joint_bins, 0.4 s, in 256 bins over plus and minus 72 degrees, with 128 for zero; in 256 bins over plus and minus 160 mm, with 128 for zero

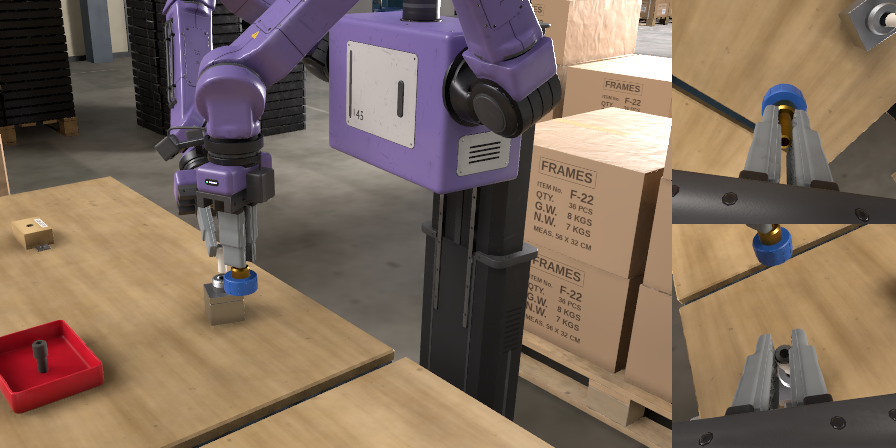R joints 129 13 35 114 94 -19 28, 452 75 115, 17 80 -58, 98 -20 0, 15. L joints 154 5 10 108 2 -55 152, 480 203 154, 0 0 -100, -85 -52 0, 12. Torso joints 757. Base. Camera 823 985 520, -49 -79 -36, -85 53 0

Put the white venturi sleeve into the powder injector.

123 127 127 126 136 127 118 0 128 128 128 128 128 128 128 0 128 128 128 128
